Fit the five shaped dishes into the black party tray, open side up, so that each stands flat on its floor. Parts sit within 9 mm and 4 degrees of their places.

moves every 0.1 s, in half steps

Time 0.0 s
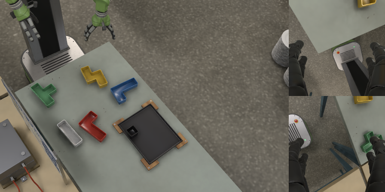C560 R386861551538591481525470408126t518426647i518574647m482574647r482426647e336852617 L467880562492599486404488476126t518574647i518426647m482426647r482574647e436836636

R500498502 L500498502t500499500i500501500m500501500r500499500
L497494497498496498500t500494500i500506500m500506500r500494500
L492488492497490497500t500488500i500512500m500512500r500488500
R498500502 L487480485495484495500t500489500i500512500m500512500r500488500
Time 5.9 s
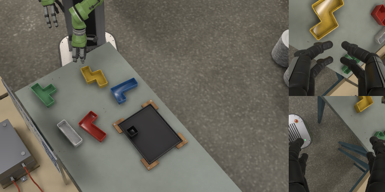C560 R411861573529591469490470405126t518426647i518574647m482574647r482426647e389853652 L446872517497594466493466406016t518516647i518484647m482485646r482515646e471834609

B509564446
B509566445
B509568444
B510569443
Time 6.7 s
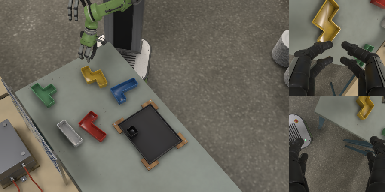C560 R444861585515591460457470415126t518426647i518574647m482574647r482426647e448853666 L455872520485594469460466415016t518516647i518484647m482485646r482515646e509834597

B510570441
B510569442
B510569443
B510569443
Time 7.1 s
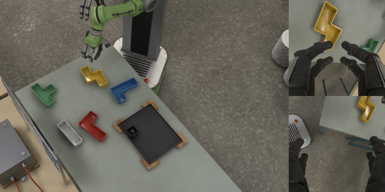C560 R460861586508591458442470424126t518426647i518574647m482574647r482426647e479853665 L460872520480594472445466424016t518516647i518484647m482485646r482515646e527834587

B510567444
B509565446
B508563448
B508561449
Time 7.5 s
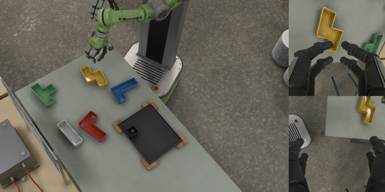C560 R475861584501591458430470435126t518426647i518574647m482574647r482426647e507853660 L464872519476594476433466434016t518516647i518484647m482485646r482515646e542834574

B508559451
B508556453
B507553456
B506550458
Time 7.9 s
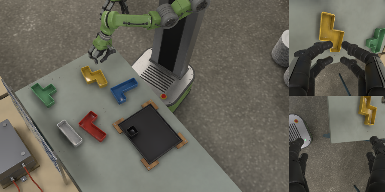C560 R488861581495591458422470445126t518426647i518574647m482574647r482426647e530853651 L468872518473594480425466444016t518516647i518484647m482485646r482515646e552834561

B506547461
B505544464
B504540467
B504536470
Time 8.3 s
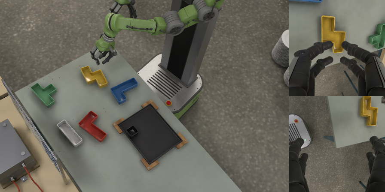C560 R497861577491591459416470454126t518426647i518574647m482574647r482426647e548853642 L471872517470594483419466452016t518516647i518484647m482485646r482515646e559834550

B504532473
B503528477
B503524480
B502520484
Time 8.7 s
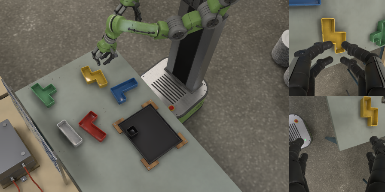C560 R503861574488591460413470460126t518426647i518574647m482574647r482426647e558853635 L472872516469594485416466458016t518516647i518484647m482485646r482515646e563834542

B501515487
B501510491
B501506495
hold
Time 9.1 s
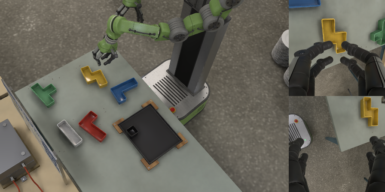C560 R505861573487591460413470462126t518426647i518574647m482574647r482426647e563853632 L473872515469594486415466460016t518516647i518484647m482485646r482515646e565834539

hold
hold
hold
hold
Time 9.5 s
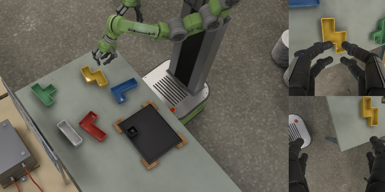C560 R504861573487591460413470462126t518426647i518574647m482574647r482426647e563853632 L472872516469594485415466460016t518516647i518484647m482485646r482515646e565834539

hold
R504500499 L504500499
R502512500e498512500 L502512500e500512500
R502528500e498530500 L502528500e498528500
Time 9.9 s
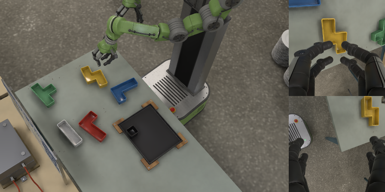C560 R504863573487591460413470462126t518426647i518574647m482574647r482426647e563854632 L472874516469594486415466460016t518516647i518484647m482485646r482515646e565835539

R502542500e500542500 L502542500e500540500
R502550500e502546502 L502548500e500546500
R502550500e502548502 L502550500e500548500
R504546501e500546500 L502546500e500546500
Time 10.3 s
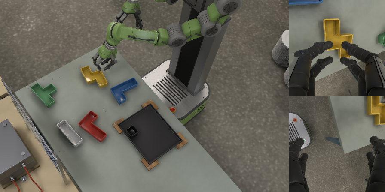C560 R504874573487591460413470462126t518426647i518574647m482574647r482426647e563864632 L472885515469594486415466460016t518516647i518484647m482485646r482515646e565845539

R504538501e498542500 L504538501e498542500
R502524500e495532497 L504522501e498534500
hold
hold
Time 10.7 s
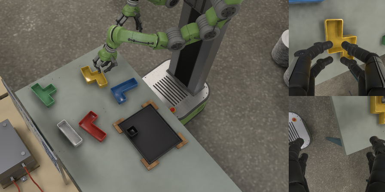C560 R504879573487591460413470462126t518426647i518574647m482574647r482426647e562870632 L472889516469594485415466460016t518516647i518484647m482485646r482515646e565852539

hold
hold
hold
L509508496500498500500
L514516493500496500500
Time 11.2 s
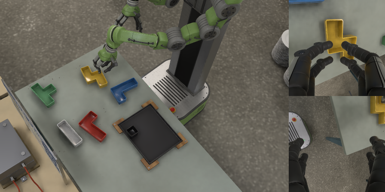C560 R504879573487591460413470462126t518426647i518574647m482574647r482426647e563870632 L473890515469594485415466459016t518516647i518484647m482485646r482515646e565852539

L516524493500496500500
L516528493500496500500
L511536496
L504542499
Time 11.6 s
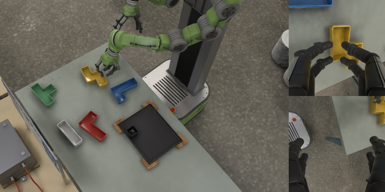C560 R504879573487591460413470462126t518426647i518574647m482574647r482426647e563870632 L475897514470594485416466457016t518516647i518484647m482485646r482515646e568855539

L502540500
L502532500
L502522500
L502514500
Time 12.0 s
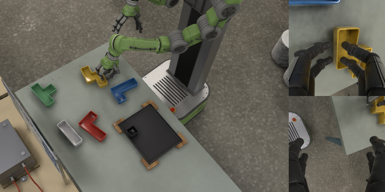C560 R504879573487591460413470462126t518426647i518574647m482574647r482426647e563870632 L475904514470594485416466457016t518516647i518484647m482485646r482515646e569857539

hold
hold
hold
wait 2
L504498501
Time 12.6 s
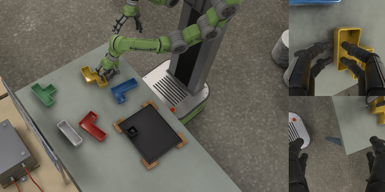C560 R504879573487591460413470462126t518426647i518574647m482574647r482426647e563870632 L475905514470594485416466457016t518516647i518484647m482485646r482515646e569857539

hold
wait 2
Lt500494500i500505500m500504501r500496501
hold
Lt500494500i500505500m500504500r500495500
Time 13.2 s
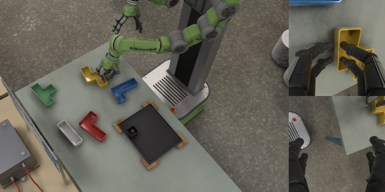C560 R504879573487591460413470462126t518426647i518574647m482574647r482426647e563870632 L476905514470594485416466457009t518512647i518487647m482487647r482513647e569858539

Lt500494500i500505500m500506500r500494500
Lt500494500i500505500m500506500r500494500
Lt500499500i500505500r500494500
Lt500498499i500502499m500502499r500498499
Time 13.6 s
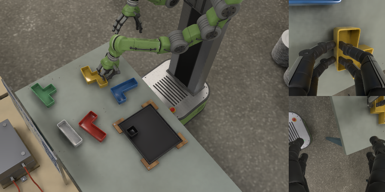C560 R504879573487591460413470462126t518426647i518574647m482574647r482426647e563870632 L476905514470594485416466457001t518508648i518491647m482491648r482508648e569858539

Lt500487493i500517491m500517491r500483491
L502492500t500476486i500531480m500531480r500469479
L502478500500500498500t500470480i500539471m500539470r500461470
L507462495501500496500t500472481i500538473m500538472r500462472
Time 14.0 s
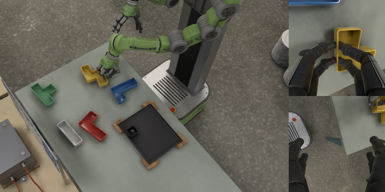C560 R504879573487591460413470462126t518426647i518574647m482574647r482426647e563870632 L476902514471595485416467457000t518505646i518493645m482494645r482506646e569857539

L513446489503498497500m500537473
L526442477503498497500t500473482m500537474
L539448462503498497500
L556464445503496497500
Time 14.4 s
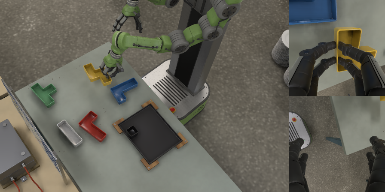C560 R504879573487591460413470462126t518426647i518574647m482574647r482426647e563870632 L482891507473595486416470455000t518505646i518493645m482494645r482506645e569854537

L571476432501494496500
L579486424501494494500
L581492422503494495500
L581496422501494496500
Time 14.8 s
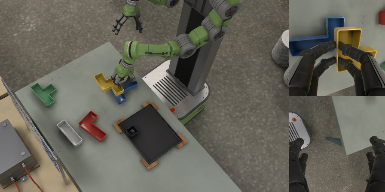C560 R504879573487591460413470462126t518426647i518574647m482574647r482426647e563870632 L498889491477596487417473451000t518505646i518493645m482494645r482506645e577855532

L581496422500494498500
L581496422500494498500
L579498422498494498500
L581500424498494498500
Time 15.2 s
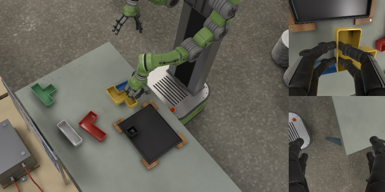C560 R504879573487591460413470462126t518426647i518574647m482574647r482426647e563870632 L515889474478597486419474447000t518505646i518493645m482494645r482506645e585856527

L579500424500494500500
L579502424500494500500
L579502424498494500500
L578502426498494500500
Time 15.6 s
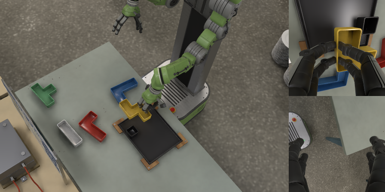C560 R504879573487591460413470462126t518426647i518574647m482574647r482426647e563870632 L533889456479597485421474444000t518505646i518493645m482494645r482506645e591856522

L578504426498494500500
L573506430498494500500
L565508441500494500500
L549506454
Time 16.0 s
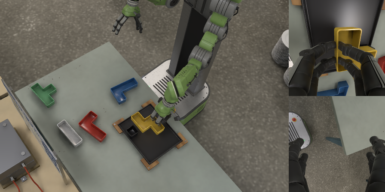C560 R504879573487591460413470462126t518426647i518574647m482574647r482426647e563870632 L547891441479597485424474441000t518505646i518493645m482494645r482506645e595855516

L534504469498498500500
R502500502 L520502484498498500500
L509498496
hold
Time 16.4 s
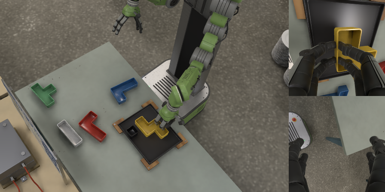C560 R504879573487591460413470462126t518426647i518574647m482574647r482426647e563870632 L551892438479597484424474440000t518505646i518493645m482494645r482506645e597855513

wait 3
L500498502
hold
L499498504
hold
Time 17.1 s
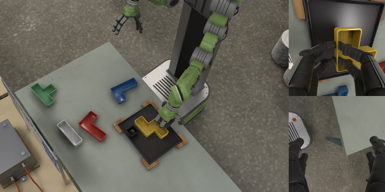C560 R504879573487591460413470462126t518426647i518574647m482574647r482426647e563870632 L551892438480597484424474440000t518505646i518493645m482494645r482506645e597855513

hold
hold
L500500500500502498500
L500502500
L500506500500502498500
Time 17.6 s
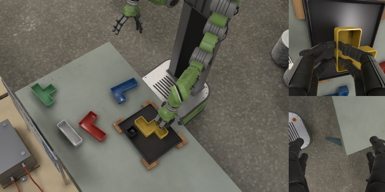C560 R504879573487591460413470462126t518426647i518574647m482574647r482426647e563870632 L550892438481597485423475441000t518505646i518493645m482494645r482506645e596855513

L500510502500502498500
L500512502
L500514502
L502518502
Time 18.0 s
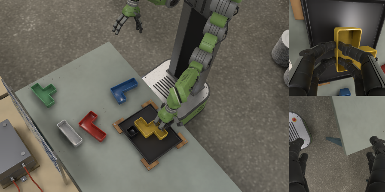C560 R504879573487591460413470462126t518426647i518574647m482574647r482426647e563870632 L550896438482597485422476441000t518505646i518493645m482494645r482506645e596855513

L502522502
L502524502
L502522502
L500520502
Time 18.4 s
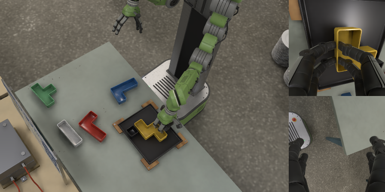C560 R504879573487591460413470462126t518426647i518574647m482574647r482426647e563870632 L550901438481597485422476442000t518505646i518493645m482494645r482506645e596857514

L500518502
L502512502
L502508502
hold
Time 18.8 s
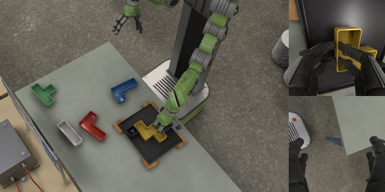C560 R504879573487591460413470462126t518426647i518574647m482574647r482426647e563870632 L550905438481597485422476441000t518505646i518493645m482494645r482506645e597858514

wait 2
L502498502t500486493i500521489m500520490r500479489
Lt500499500i500501500m500501500r500499500
Lt500501500i500499500m500499500r500501500
Lt500501500i500499500m500499500r500501500
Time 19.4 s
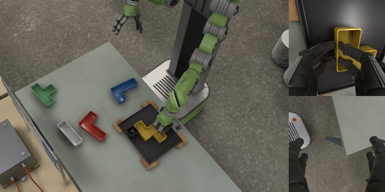C560 R504879573487591460413470462126t518426647i518574647m482574647r482426647e563870632 L550904438481597485422476442001t518507647i518491646m482492646r482508646e597858514

Lt500501499i500499499m500499499r500501499
Lt500502499i500498499m500498499r500502499
Lt500507500i500494500m500494500r500506500
Lt500507500i500493501m500493501r500507500
Li500496501m500495501r500505501
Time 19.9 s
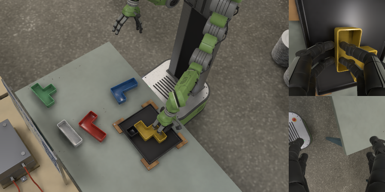C560 R504879573487591460413470462126t518426647i518574647m482574647r482426647e563870632 L550905438481597485422476442011t518513646i518486646m482487646r482513646e597859514

hold
L500494502
L500484502
L500472502
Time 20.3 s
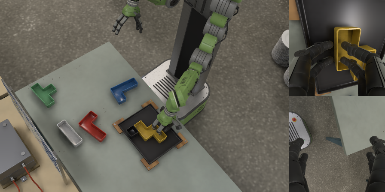C560 R504879573487591460413470462126t518426647i518574647m482574647r482426647e563870632 L550904438481597485423476441015t518515646i518485646m482485646r482516647e597858514

L502460502
L499456504500502500500
L494462507498506498500
L488472516497510497500
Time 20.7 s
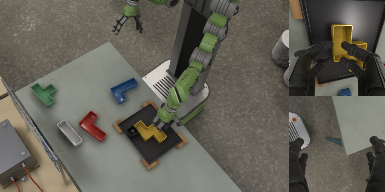C560 R504879573487591460413470462126t518426647i518574647m482574647r482426647e563870632 L550895438481597485421476443015t518515646i518485646m482485646r482516647e596856514

L480480524495516495500
L474486533493522494500
L466488540493528494500
L461490545493532494500
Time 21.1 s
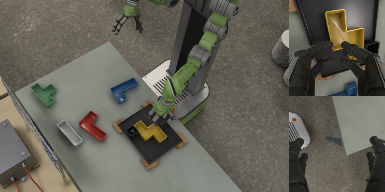C560 R504879573487591460413470462126t518426647i518574647m482574647r482426647e563870632 L544892445483597483412477458015t518515646i518485646m482485646r482516647e594855517

L461492545491532494500
L463494545491532494500
L461494546493532496500
L461496546495532497500
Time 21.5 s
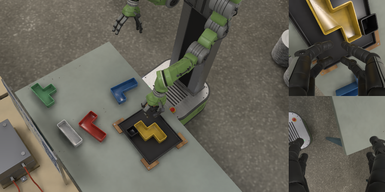C560 R504879573487591460413470462126t518426647i518574647m482574647r482426647e563870632 L535891455482597481404479482015t518515646i518485646m482485646r482516647e593856523

L461494545495534497500
L463496545495534497500
L461496545495532497500
L461496545497532497500
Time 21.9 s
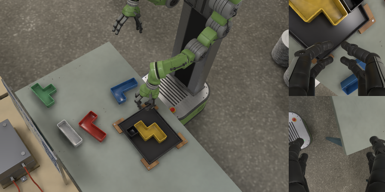C560 R504879573487591460413470462126t518426647i518574647m482574647r482426647e563870632 L526890464481596481402482508015t518515646i518485646m482485646r482516647e591856526

L463498545497532497500
L463500545497532497500
L461500545499534496500
L461500545499534494500
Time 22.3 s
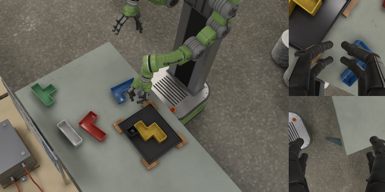C560 R504879573487591460413470462126t518426647i518574647m482574647r482426647e563870632 L518890474479597484407485533015t518515646i518485646m482485646r482516647e588855529

L461502545499532494500
L462502543500532492500
L462500543502534490500
L461502545503534488500
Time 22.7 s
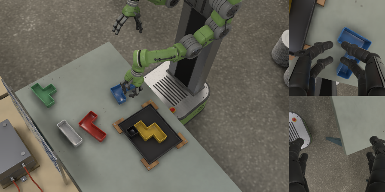C560 R504879573487591460413470462126t518426647i518574647m482574647r482426647e563870632 L509890484483598489417492555015t518515646i518485646m482485646r482516647e583852529

L461504545503532488500
L461504545505532487500
L461502545507534487500
L464502541507532487500
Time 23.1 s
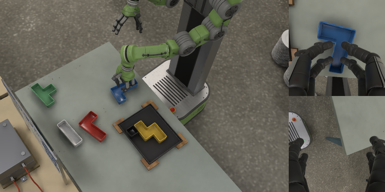C560 R504879573487591460413470462126t518426647i518574647m482574647r482426647e563870632 L500892494491600496433497574015t518515646i518485646m482485646r482516647e574847529

L470504534505526487500
L475502527504520491500
L483500519503514495500
L493498511503508497500
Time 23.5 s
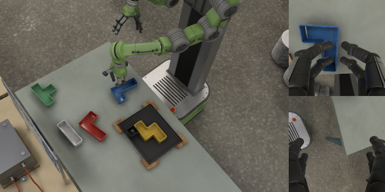C560 R504879573487591460413470462126t518426647i518574647m482574647r482426647e563870632 L495893500499600500446500584015t518515646i518485646m482485646r482516647e566842529

L499498504
hold
hold
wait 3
L504500499
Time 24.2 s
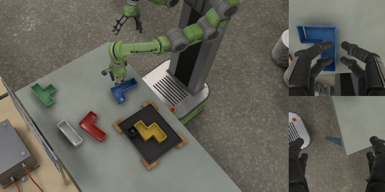C560 R504879573487591460413470462126t518426647i518574647m482574647r482426647e563870632 L494893501500600500447500585015t518515646i518485646m482485646r482516647e565841529

L504500499500502500500
hold
hold
L502510502500498500500
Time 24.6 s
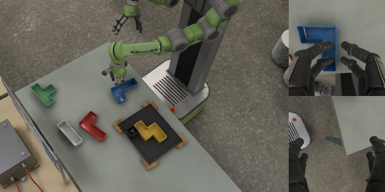C560 R504879573487591460413470462126t518426647i518574647m482574647r482426647e563870632 L495893500500600500448500585015t518515646i518485646m482485646r482516647e565841529

L502522502
L502530502
L502534500
L502534500
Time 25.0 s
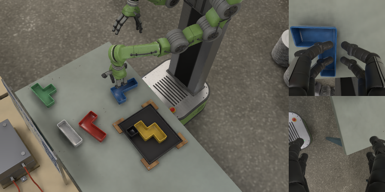C560 R504879573487591460413470462126t518426647i518574647m482574647r482426647e563870632 L494899501500600500447500585015t518515646i518485646m482485646r482516647e566844529

L504530501
L504520501
L502512500
hold
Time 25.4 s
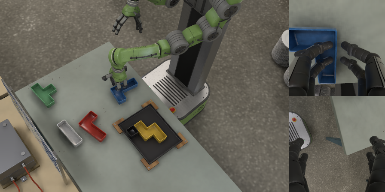C560 R504879573487591460413470462126t518426647i518574647m482574647r482426647e563870632 L495904501500600500447500585015t518515646i518485646m482485646r482516647e566846529

L502500500
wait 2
Lt500496500i500504500m500504500r500495500
hold
Lt500496501i500504500m500504500r500495500
